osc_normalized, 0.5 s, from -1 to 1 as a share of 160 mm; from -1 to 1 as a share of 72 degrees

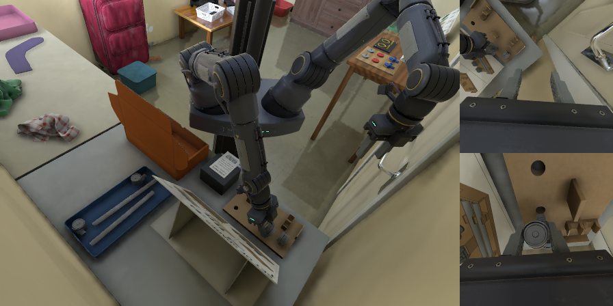R 518 42 56, 31 32 -89, -71 70 0, 38. L 462 251 403, 0 0 -100, 0 100 0, 46. Base. Camera 857 -229 868, -63 16 -76, 9 99 13

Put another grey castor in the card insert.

[-0.002, -0.006, -0.065, 0.008, 0.003, -0.007, 0.49, 0.000, 0.000, 0.000, 0.000, 0.000, 0.000, 0.16, 0.000, 0.000, 0.000]
